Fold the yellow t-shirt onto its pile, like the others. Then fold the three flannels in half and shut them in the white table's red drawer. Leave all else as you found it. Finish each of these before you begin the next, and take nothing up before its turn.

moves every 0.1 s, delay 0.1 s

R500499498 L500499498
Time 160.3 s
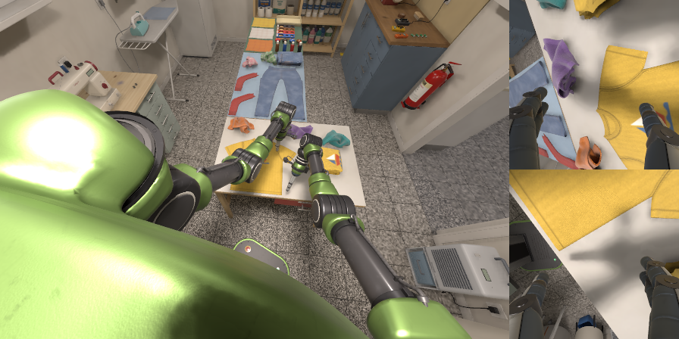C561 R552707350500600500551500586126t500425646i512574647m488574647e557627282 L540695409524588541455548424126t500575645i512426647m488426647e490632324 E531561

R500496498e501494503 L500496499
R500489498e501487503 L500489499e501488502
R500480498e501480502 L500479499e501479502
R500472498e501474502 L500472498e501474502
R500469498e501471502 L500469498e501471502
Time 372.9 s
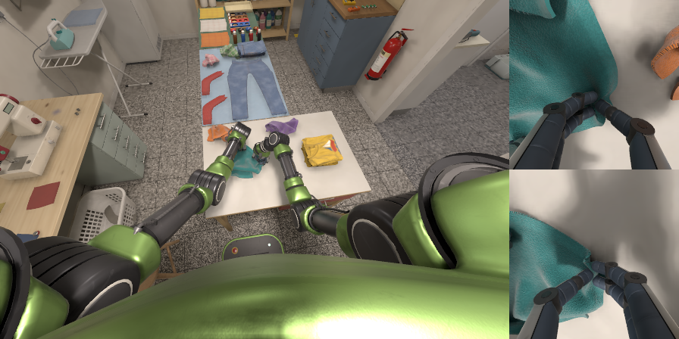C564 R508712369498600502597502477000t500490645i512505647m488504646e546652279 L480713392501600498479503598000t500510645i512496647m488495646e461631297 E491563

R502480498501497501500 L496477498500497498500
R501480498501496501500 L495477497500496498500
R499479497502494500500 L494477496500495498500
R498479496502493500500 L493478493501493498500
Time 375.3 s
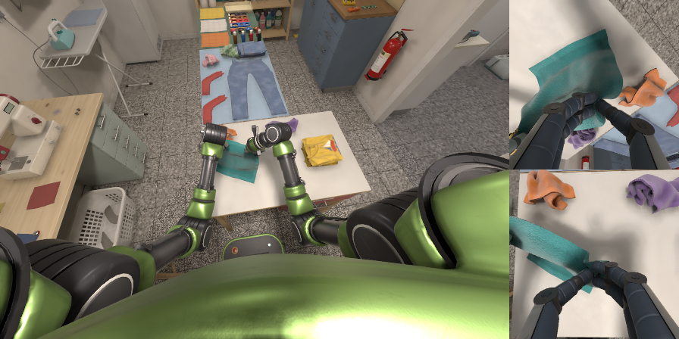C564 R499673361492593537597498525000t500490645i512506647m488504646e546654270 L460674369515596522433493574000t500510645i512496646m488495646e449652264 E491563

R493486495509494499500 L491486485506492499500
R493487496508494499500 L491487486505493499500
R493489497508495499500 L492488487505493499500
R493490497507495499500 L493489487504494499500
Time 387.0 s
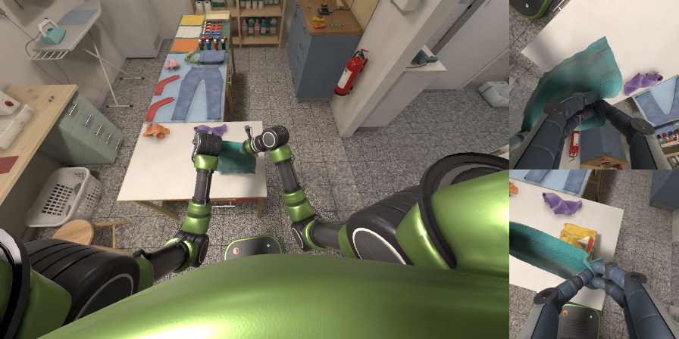C563 R494666361489585552592490537000t500490645i512506647m488503645e547655266 L455667361513593536421488560000t500510645i512497646m488495646e447654254 E491563

R502512507498498499500 L502512506498499500500
R502513507497498499500 L502513506497499500500
R502514507497498499500 L502513507
R502515507497498500500 L501515507497499500500
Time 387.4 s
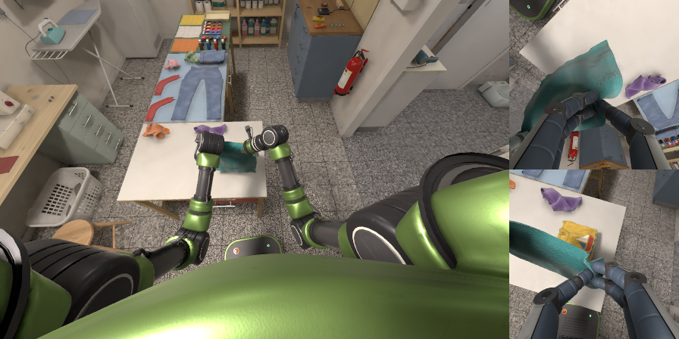C564 R494671363488586550591490539000t500490645i512506647m488503645e546655268 L455671363512593533421489560000t500510645i512497646m488495646e447654255 E491563

R502516507497498500500 L501516507497499500500
R501517507497498500500 L501517506497499500500
R501518507497498499500 L501518506497499500500
R501519506497498499500 L501519506497499500500
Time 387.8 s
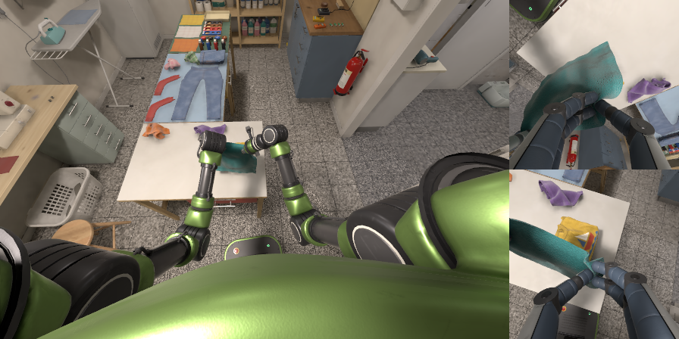C564 R495676366487588546591491541000t500490645i512506647m488503645e546654270 L456676366512595530420491559000t500510645i512497646m488495646e448654258 E491563

R501519506497498499500 L501520505497499500500
R500521505496499499500 L500521505496499501500
R500522505495499499500 L500522504496499501500
R500523504495500499500 L500523504496499501500
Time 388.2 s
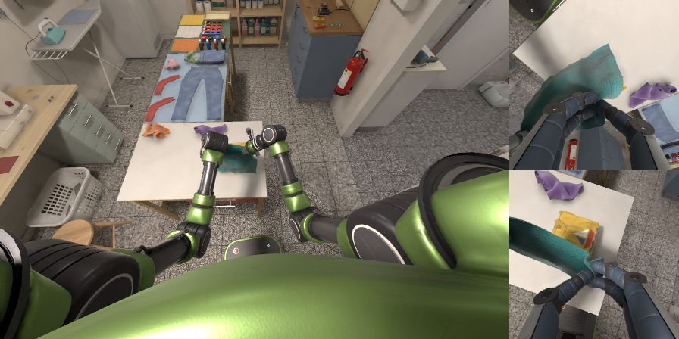C564 R495682368487589543590492543000t500490645i512505647m488503645e545654273 L456683368512596527419493559000t500510645i512497646m488495646e448653260 E491563

R500523504495500499500 L500523504496500501500
R500523504495500499500 L500523504496500501500
R500523503495499499500 L500523502496500501500
R501523501496499499500 L500523500496500501500
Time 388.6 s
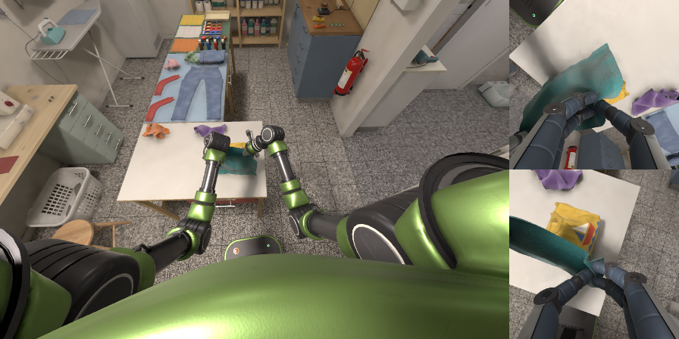C564 R495690369488592538590493544000t500490645i512505647m488503645e545653275 L456690369510597522419495559000t500510645i512497646m488495646e448652263 E491563

R501522498496499499500 L500522497496500500500
R500521494496499499500 L500520492497500500500
R500520489496499499500 L500520488497499500500
R500519484496499499500 L500519483497499501500
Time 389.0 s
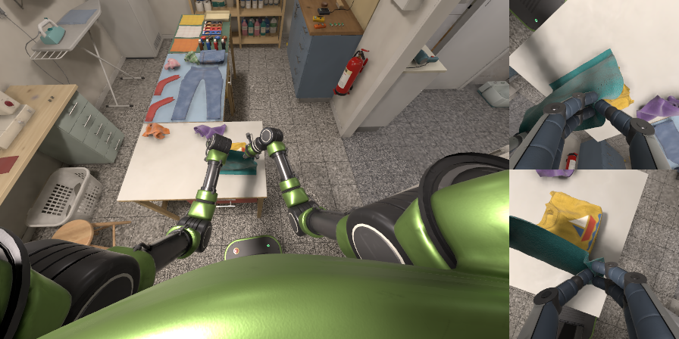C564 R495697369489594533589495545000t500490645i512505647m488503645e544653277 L456698369510598518419498559000t500510645i512497646m488495646e449652263 E491563

R500519480497499499500 L500519480497500501500
R500518478497499499500 L500519477497500501500
R500518477497499499500 L499518476497500501500
R499517477496499499500 L499517476497500500500
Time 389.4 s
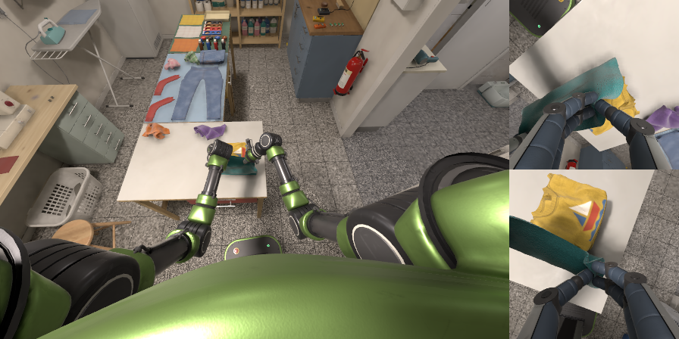C564 R495704364490595529588495546000t500490645i512505647m488503645e545653274 L456704363509599515419499559000t500510645i512497646m488495646e448653260 E491563

R499517477496499499500 L500517477497500500500
R500517478 L500516479497500500500
R500517479497499499500 L500516480497500500500
R500516480 L500515481
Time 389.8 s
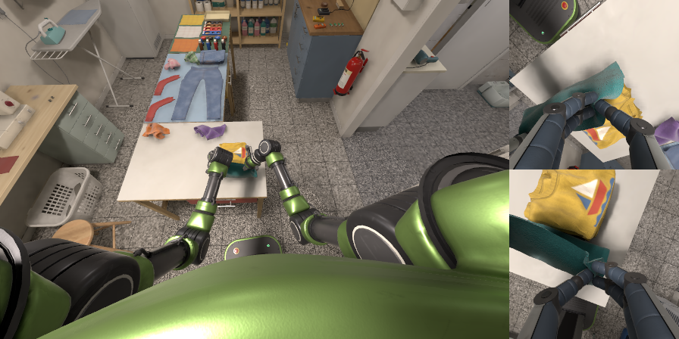C564 R495710357491596525588496547000t500490645i512505647m488503645e546654270 L456710356509599511419500559000t500510645i512497646m488495646e447654255 E491563

R500515481497500500500 L500515481497500500500
R500514482497500500500 L500514482
R500514482 L500513483498499500500
R500513483498500500500 L500513483498499500500
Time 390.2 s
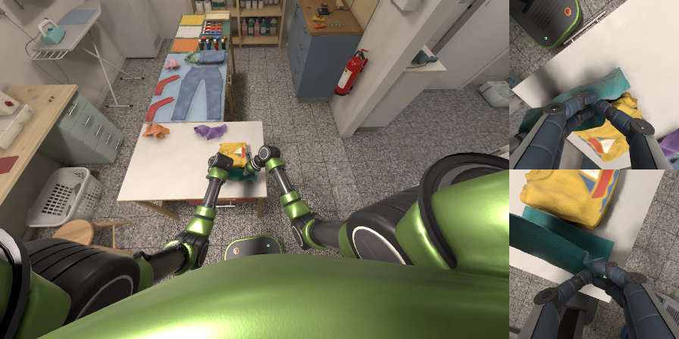C564 R495715351491597522588497548000t500490645i512505647m488503645e547655267 L456715351509599508419502559000t500510645i512497646m488495646e447655251 E491563

R500512483498500500500 L500512484498500500500
R500511484498500500500 L500511485498500500500
R500511485498500500500 L499511485498500500500
R500511486498500500500 L499510486498500500500
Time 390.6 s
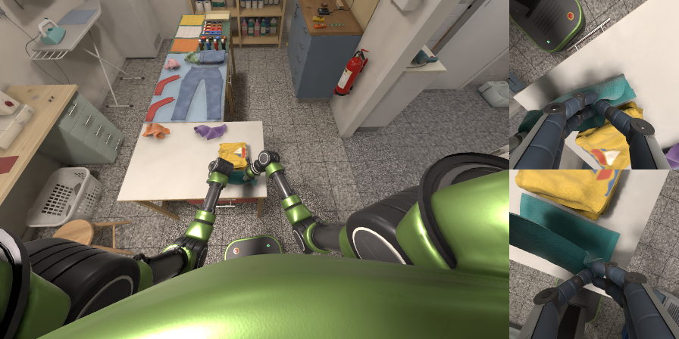C564 R495719346491598520588498548000t500490645i512505647m488503645e548656264 L456719346509599506419503559000t500510645i512497646m488495646e446655248 E491563

R500510487 L500509487
R500508488 L500508488498500500500
R500507489499500500500 L500507489
R501505492 L500505492
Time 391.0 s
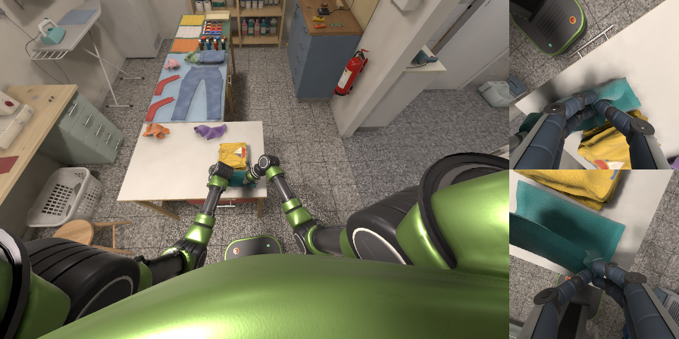C564 R495722342491598518588499548000t500490645i512505647m488503645e549656261 L456722342509600504419505559000t500510645i512497646m488495646e445656245 E491563

R501503495499500500500
hold
hold
R500499499
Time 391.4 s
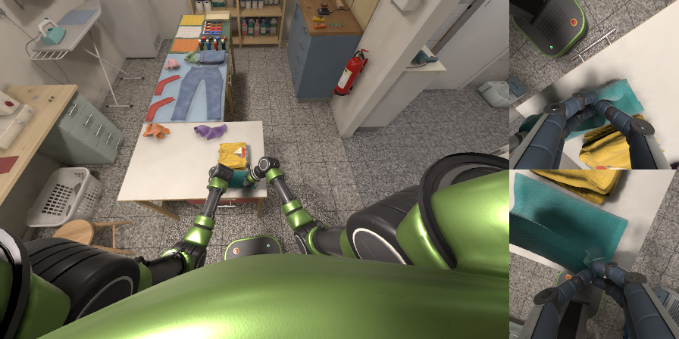C563 R495724340491598517588500548000t500490645i512505646m488503645e549656261 L456724340509600503419505559000t500510645i512497646m488495646e445656244 E491563

hold
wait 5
R500500502 L499500502
R500501505 L499501504500500501500
R499502508499500499500 L498502506
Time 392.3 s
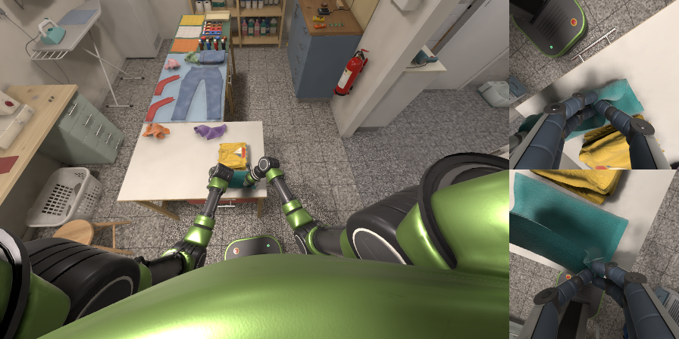C563 R495724341491598517588500548000t500490645i512505646m488503645e549656261 L456724340509600503419505559000t500510645i512497646m488495646e445656244 E491563

R499503509 L498503508
R499504511 L497504509
R498504512499499499500 L497505510499500501500
R498505513 L497505510
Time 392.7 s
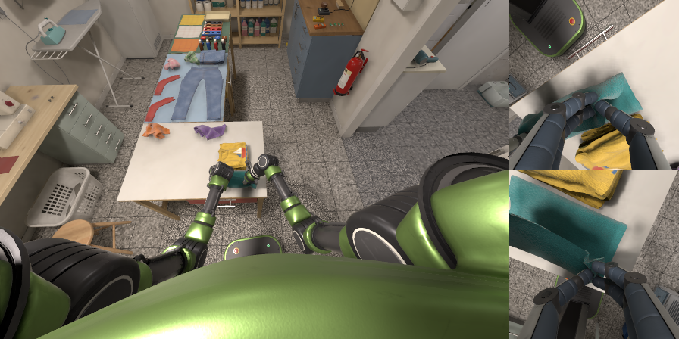C564 R494725344492598516588499548000t500490645i512505646m488503646e548655264 L455725343508600503419505559000t500510645i512497646m488495646e446656247 E491563

R498506513499499499500 L497506511
R499507514498500499500 L497506511499500501500
R499508514 L497507512
R498508515498500499500 L496508512
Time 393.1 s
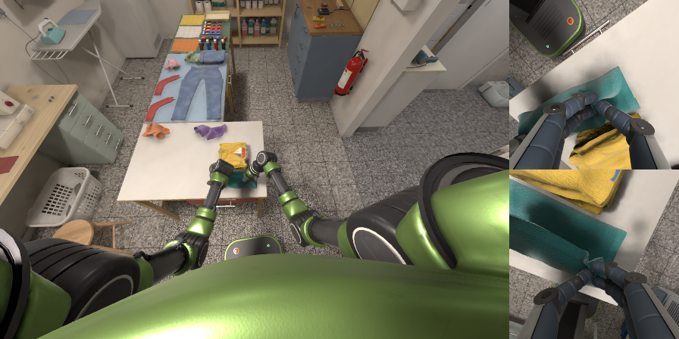C564 R494727348493599514587499548000t500490645i512505646m488503646e545655270 L454727347507600502419505559000t500510645i512497647m488495646e447655251 E491563

R498509514498500499500 L496509513500500501500
R498510514497500499500 L496510512
R498510514497500499500 L497511512499500501500
R499511513497500499500 L497511511499500501500
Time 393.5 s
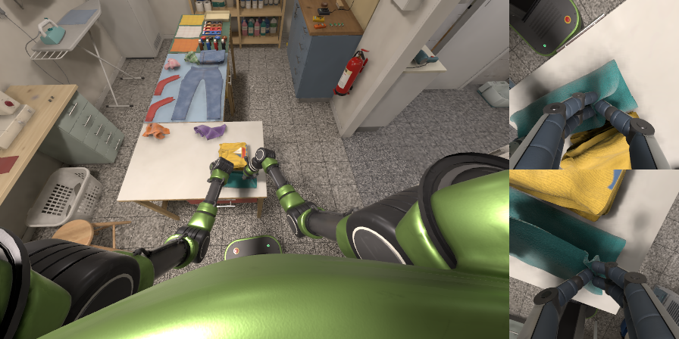C564 R493730353494599512588500548000t500490645i512505646m488503646e543653276 L453730351506600501419504559000t500510645i512497647m488495646e447654256 E491563

R499511512497500499500 L497511511
R499511511497500499500 L498511510500500501500
R499510509 L498511508500500501500
R499511507497500499500 L498511507500500502500
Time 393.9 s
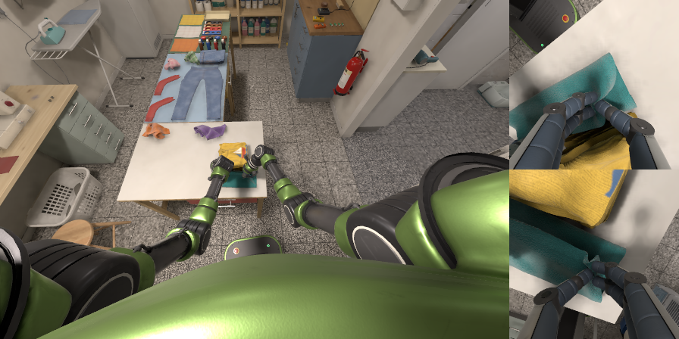C564 R492734357495600508588501548000t500490645i512505646m488503646e540650284 L452734354506600500419504559000t500510645i512497647m488495646e448652262 E491563

R499510506 L498511505
R500510505497500499500 L498510504
R500509504 L499509503500500501500
R500508503498500499500 L499508502
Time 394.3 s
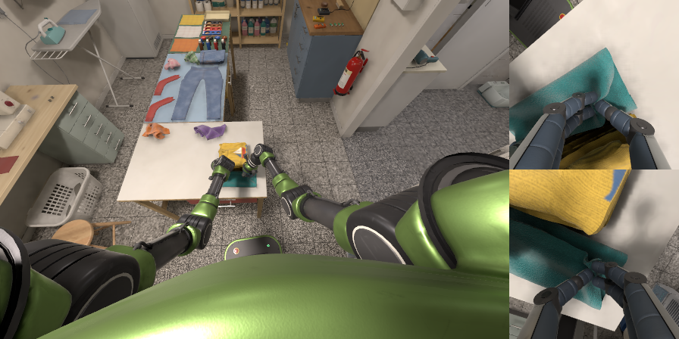C564 R492738359495600505588501548000t500490645i512505646m488503646e538647290 L452738357504600500419503559000t500510645i512497647m488495646e449651266 E491563

R501507502 L499507502500500501500
R501505501499500499500 L499505500
hold
hold
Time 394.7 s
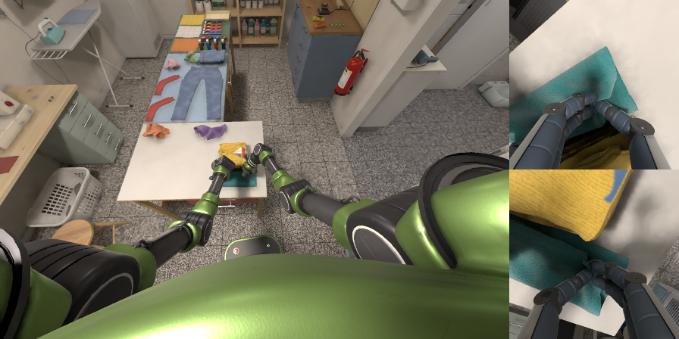C564 R492740360496600504588502548000t500490645i512505646m488503646e537645294 L452740357504600500419503559000t500510645i512497647m488495646e449650268 E491563

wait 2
Ri500479489m500482490 Lt500474485m500520489
Rt500517490i500488493m500491494 Lt500483490i500512493m500511493
Rt500498498i500506499m500508500 Lt500502498i500493499m500493499
Rt500485500i500519500m500521501 Lt500515500i500480500m500481500
Rt500482501i500521501m500523501 Lt500518501i500477500m500479501
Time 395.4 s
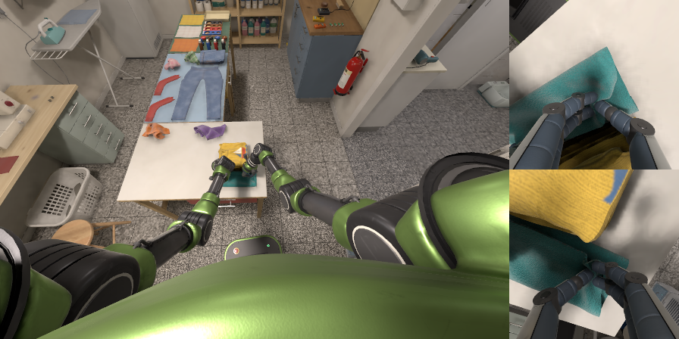C564 R492740361496600504588502548000t500490644i512506646m488505645e536645295 L451740357504600500419503559000t500510644i512495646m488494646e449650268 E491563

Rt500483502i500519501 L500499499t500517502i500480501m500482501
R500499499t500493501i500509501m500511501 Lt500507501i500491501m500492501
Ri500503500 Li500498500m500498500
Rt500501500m500504500 Li500501500m500501500
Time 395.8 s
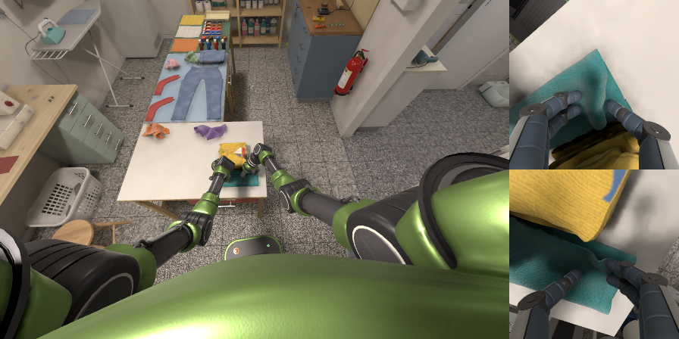C564 R492740360497600504588501548036t500472646i512526646m488526646e537645295 L451740357503600500419503559037t500527646i512474647m488473647e449650268 E491563

Ri500499500m500502500
Rm500499500
Rm500497500
R500499500
L500499500
hold
R501497499 L500497500
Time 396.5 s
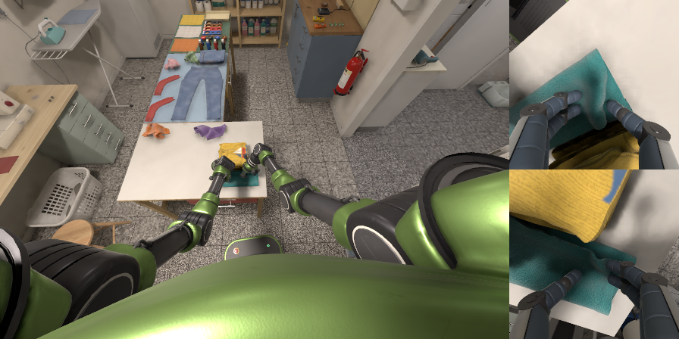C564 R492740361497600504588501548035t500473646i512525646m488526647e536645295 L451740357503600500419503559036t500527646i512474647m488474647e449650268 E491563

R501494499 L500494500
R501491498 L499491500
R502488498 L499488499
R502484498 L498485498
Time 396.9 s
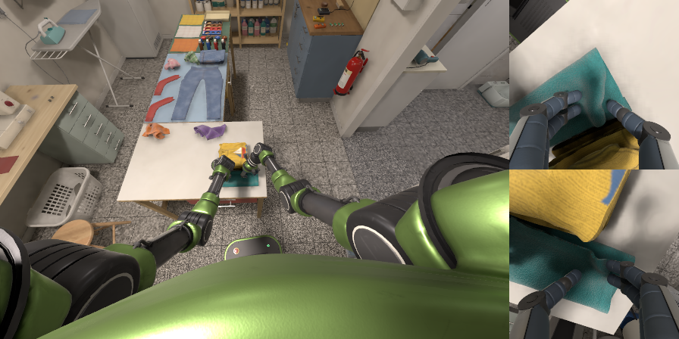C564 R492739360497600503588501548035t500473646i512525646m488526647e537645294 L451739358503600500419503559036t500527646i512474647m488474647e449650268 E491563

R502481497 L497481497
R503477496 L496477496
R503474495 L496474495
R504472495500501500500 L495472495
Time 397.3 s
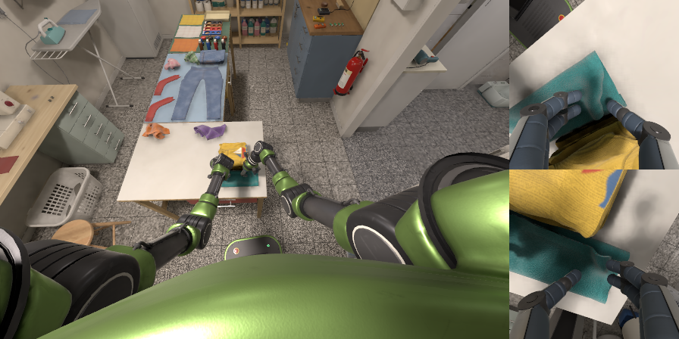C564 R493734360496600504588501548035t500473646i512525646m488526647e538647291 L450734357503600500419503559036t500527646i512474647m488474647e449651265 E491563

R505470496500503500500 L495471495500501501500
R507470497501508500500 L493470496500503501500
R509470498501513500500 L492470496500505501500
R512471498502516499500 L491471497500506501500
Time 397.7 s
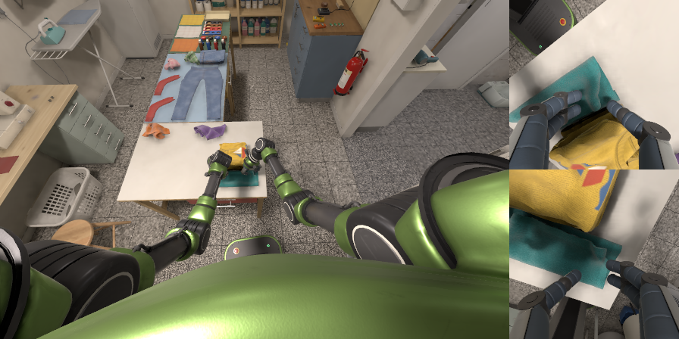C564 R494725359497600504589501545035t500473646i512525646m488526647e541650285 L449725356503600500420502560036t500527646i512474647m488474647e448653261 E491563

R514471499502517499500 L491471497500507502500
R516473499502516499500 L491472497500506502500
R517474499502515500500 L490473497500506502500
R517475500501514500500 L490475498500505501500
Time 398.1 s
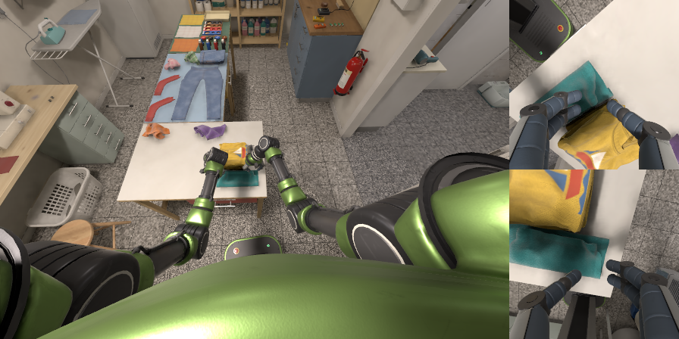C564 R498716359498600506596500529035t500473646i512525646m488526647e544652279 L446716355501600500424501565036t500527646i512474647m488474647e446653258 E491563

R517477499501513500500 L490476498500505501500
R516478500501512500500 L491478498500504501500
R514481499501510499500 L492481498500504501500
R510486500501507499500 L495487499
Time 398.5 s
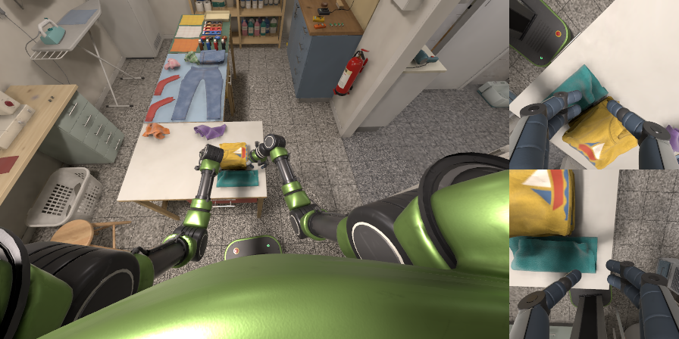C564 R504708359499600508599500514035t500473646i512525646m488526647e546654274 L443708355500600500428500569036t500527646i512474647m488474647e446654257 E491563

L497493499
hold
hold
hold
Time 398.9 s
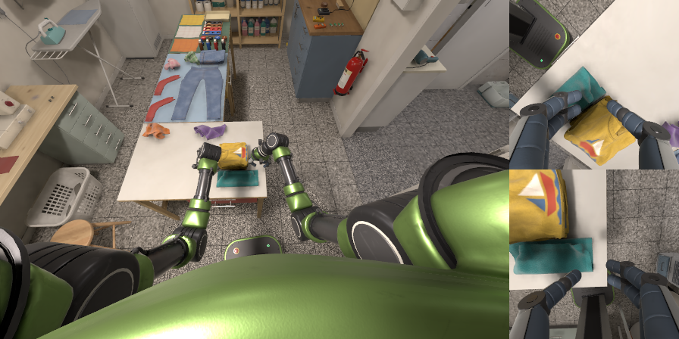C564 R506705360500600509600499508035t500473646i512525646m488526647e547654273 L441705355499600500430500571036t500527646i512474647m488474647e445654256 E491563

R502497504500502500500t500498500i500503500m500502500 L505497504500502500500t500502500i500498500m500498500
R504495511500503500500 L510494508500504500500
R506493517500505500500 L516491513500505500500
R508491522499506500500 L519490515500506500500
R509489525499507500500 L522488518500507499500
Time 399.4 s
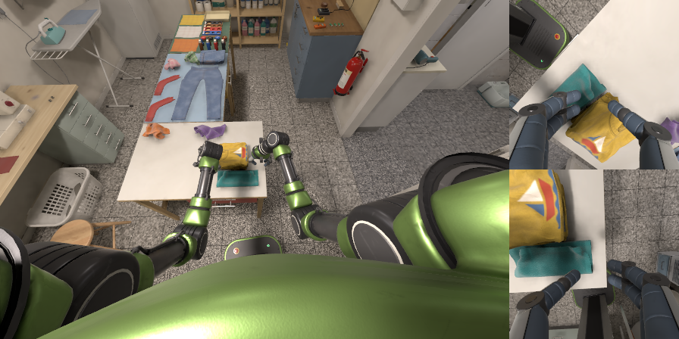C564 R507704363501600508600499506039t500471646i512528647m488527647e547653275 L444704357499600500432500573039t500529646i512473647m488473647e446653259 E491563

R511488527499508500500 L525488518499508499500
R512486529499508500500 L527485520500509499500
R514485531499509500500 L530484520500510500500
R515483532499509500500 L532482521500511500500
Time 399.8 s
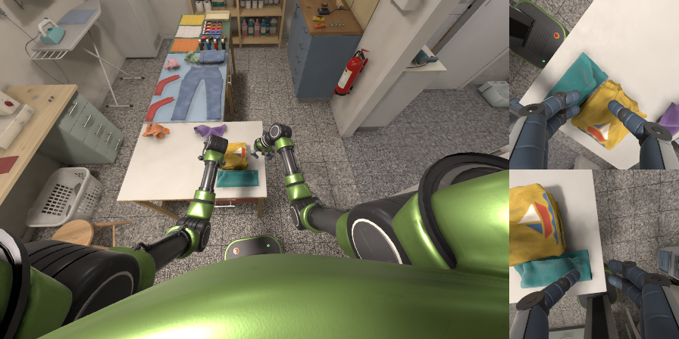C564 R510701371501600507600499497040t500471646i512528647m488528647e546651282 L451700363500600499438501579039t500529646i512472647m488472647e448652264 E491563

R517481533499510500500 L534481521500511500500
R518480535499510500500 L536479521500512499500
R520478535499511501500 L538478521500512499500
R521477535499511501500 L540477521500512499500
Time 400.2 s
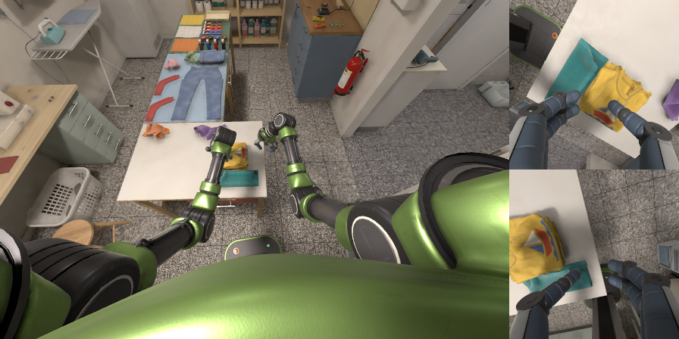C564 R515695382502600505599499487040t500471646i512528647m488528647e546648291 L461694370500600499448501586039t500529646i512472647m488472647e451649272 E491563

R522476534499511501500 L541476519500512500500
R523475533499511500500 L542475518500512500500
R524474532499511500500 L542474516500512500500
R524473531499511500500 L541474515500512499500
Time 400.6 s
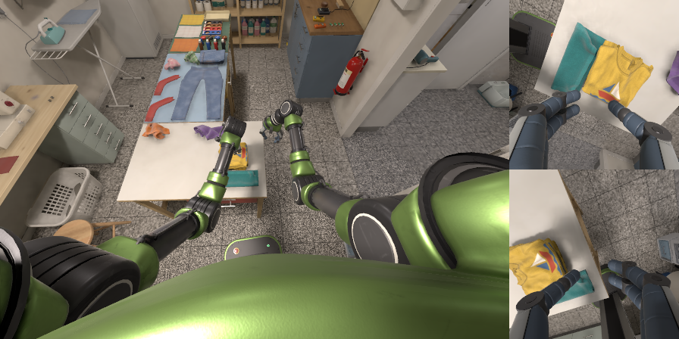C564 R522688393501600503597500475040t500471646i512528647m488528647e547643301 L474687377500600499460501592039t500529646i512472647m488472647e457644279 E491563

R524473530499511501500 L541474514501512499500
R524473528499510501500 L539475512501512500500
R524474526499510501500 L538475510501511500500
R523475523499509500500 L536476508500510500500
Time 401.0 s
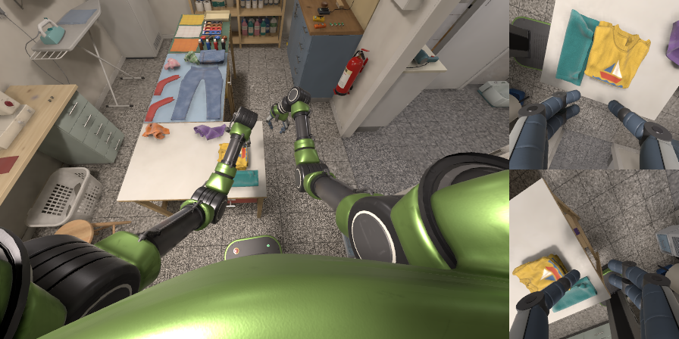C564 R530680403501600502593500463040t500471646i512528647m488528647e550637310 L487679382500600499473501596039t500529646i512472647m488472647e462639285 E491563

R522476521500509500500 L534476507500510499500
R520477518500508500500 L531478505500509500500
R519478516500507501500 L529479504501508500500
R516480514499506501500 L526481503501507500500
